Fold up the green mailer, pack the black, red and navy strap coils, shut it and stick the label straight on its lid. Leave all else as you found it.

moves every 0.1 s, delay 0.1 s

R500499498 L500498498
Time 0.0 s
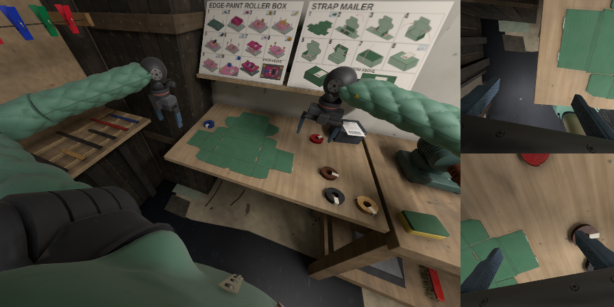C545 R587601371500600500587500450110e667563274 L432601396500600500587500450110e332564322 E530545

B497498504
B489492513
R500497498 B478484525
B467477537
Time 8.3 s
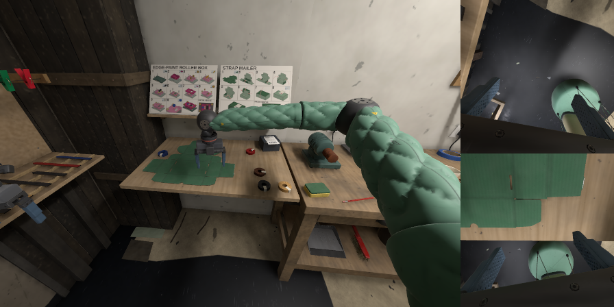C531 R479608393500600500599500514104e602539363 L343607319500600500599500514106e314601206 E492531

R503501512500501501495 L508492524501501500496e485438515
R503500509 L505492518e491459514
R502499506501501500500 L503491513501501499500e498492518
R501499505 L503492511e502515523
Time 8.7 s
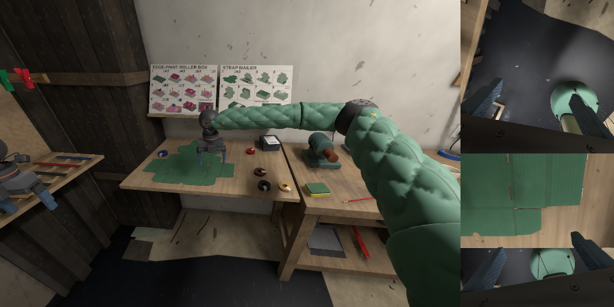C531 R480608398500600500599500512099e602540363 L345604329500600500599500512102e308580211 E492531

R500499506500501500500 L503492512e504523527
R501500507 L504492513
R502500507500501501500 L504492513500501500500
R503500507500501501495 L504490514500501500496
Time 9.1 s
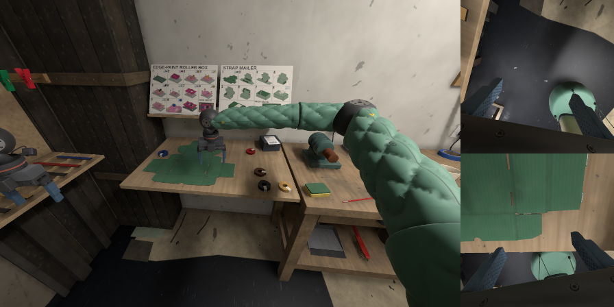C531 R480609401499600500599501511099e601540363 L346601335501600500599499511102e309587222 E492531

R503499510 L504485518
R502500512500501500500 L504481521501501500500e506512537
R502500513500502501495 L504479523500502500495e503498535
R502501513 L505480524e502490534
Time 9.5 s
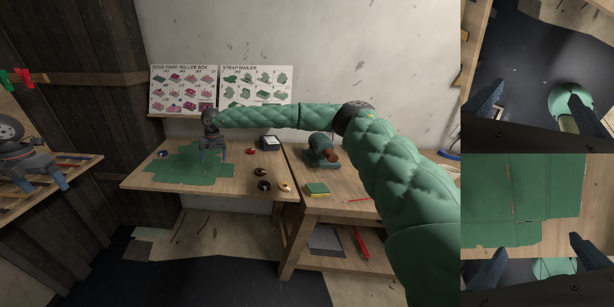C531 R480609405499600499600501509089e600541363 L347595343501600500599499510093e311591232 E492531

R503500515501501501500 L506481526500501500500e503489535
R503500515501502500495 L507482527501501499496e504490533
R503500518500502500500 L510485532501502499500e507492539
R503501522500502501495 L515489538501502499496e511495547
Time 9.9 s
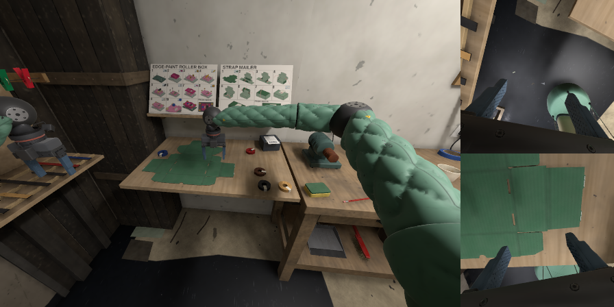C531 R481610412498600500600502507084e599542363 L349588355502600500600498508089e311585244 E492531

R504502524500502501500 L520497542500502500500e512494547
R504502524501503501495 L524504544501502500496e512487545
R503501524501503501500 L526508544501502500500e512482542
R503501523501502501495 L527510543501502499496e513482540
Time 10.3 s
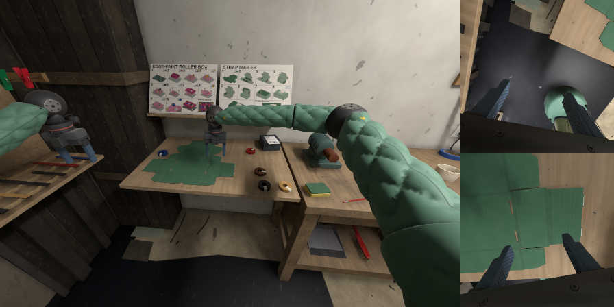C532 R482611423497600500600503503074e597544364 L358588373502600499600498505081e315580261 E492531

R503501522500502501500 L527512543501502499500e515481541
R504502523500503501495 L527513543501502499496e519488544
R504502524 L527513544501502500500
R504501524501502501495 L528513544501502500496
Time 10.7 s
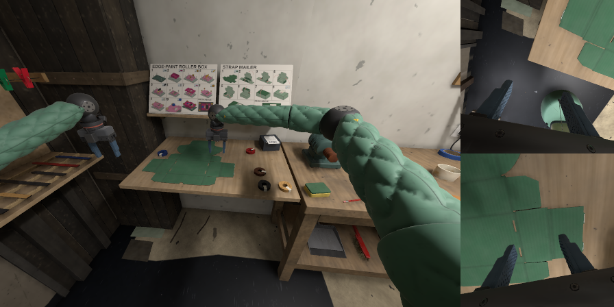C532 R483613433496600500600504499064e593545365 L369594392503600499600497502073e321572276 E492531

R503502523501503501500 L529515545501502499500
R503503521501503501495 L527513543501502499495
R502504518500502501500 L528513544500502499500
R503506515500502501496 L528513544500502500496e537503546
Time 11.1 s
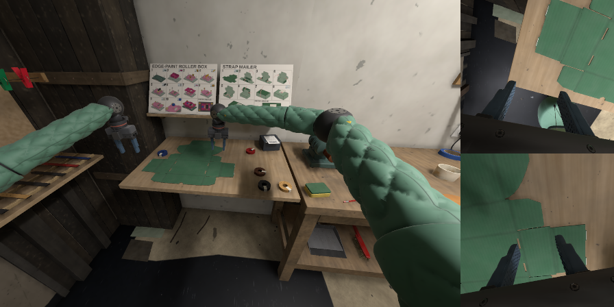C532 R484614443495600500600505496054e589548366 L380600411504600499600496499064e331575294 E492531

R502510511501502500500 L528514544501502500500
R502512507501502500500 L527513544501502500496
R501514503500502501500e486511503 L528513544501502499500
R502516502500502501500e489513502 L528513544501502499496
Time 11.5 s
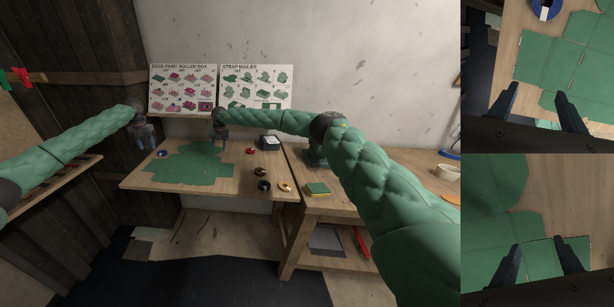C532 R484620447494600500600506493050e586550366 L391606430505600499600495496056e345575311 E492531

R501517500500502501500 L528514544501502500500
R501517499500502501500 L527514542501502500500
R501513498 L523519536501502500500
L517524527501502499500
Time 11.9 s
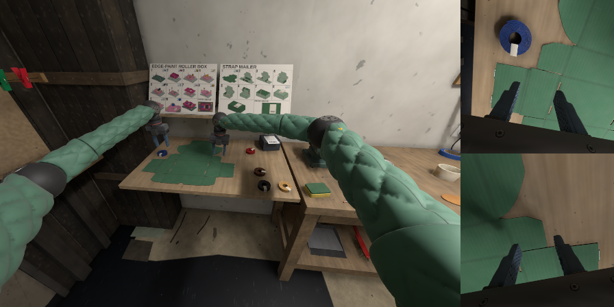C532 R484628447493600500599507490050e586554366 L402613449506600499600494493052e363575326 E492531

R500498498 L510531515501502499500
L504536505501502500497
L501528500501501500497
L500513498
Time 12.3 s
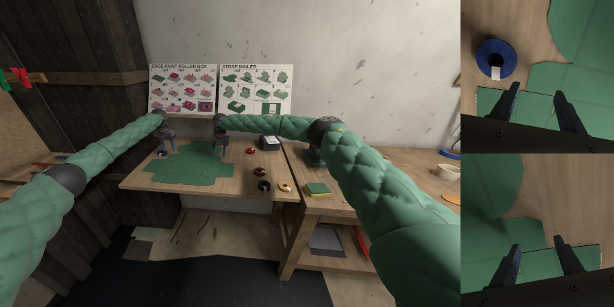C532 R484628447493600500599507490050e586555366 L406627455506600499599494490052e372580331 E492531

hold
hold
hold
hold
hold
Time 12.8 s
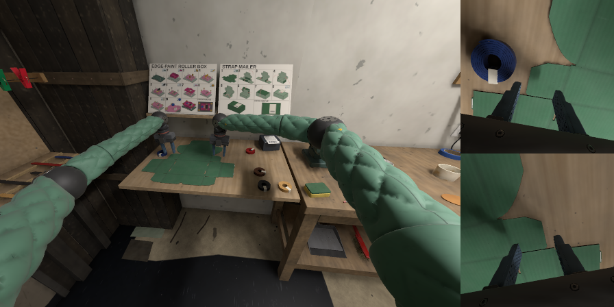C532 R484628447493600500599507490050e586555366 L405628455507600500599493490049e372582331 E492531

L501498499
Le513497508
R501497498 L502496498
hold
R501497498 L501496498
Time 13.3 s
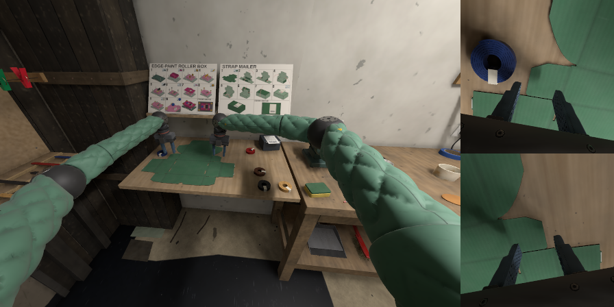C532 R484628447493600500599507490050e586555366 L406628455507600500599493490049e372581330 E492531

hold
hold
R499511500 L503511500
R496523501 L504522500
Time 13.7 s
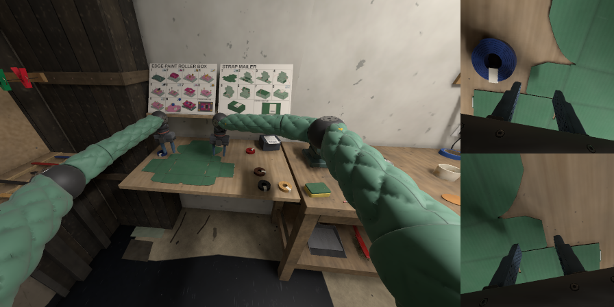C532 R484628447493600500599507490050e586554366 L406628455507600500599493490049e372581331 E492531

R496524501 L504523500
R498515500 L502515499
R500505499 L502505498500500500500
hold
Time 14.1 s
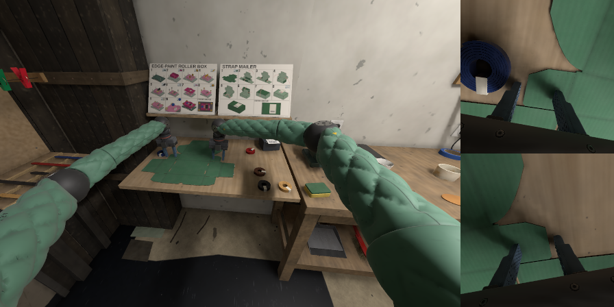C532 R482636448493600501599507490050e583559367 L406636455506600500599494490049e373585331 E492531

hold
R499502499 L503501498
R497500499500500501500 L505500498
R494499499 L508499497
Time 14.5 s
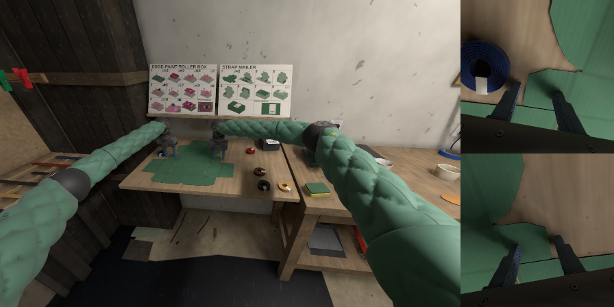C532 R482636448494600500599506490051e582559367 L406636456506600500599494489049e374585332 E492531

R492499499 L511499497
R494499499
R498499497 L505499496
R497498487 L504498487
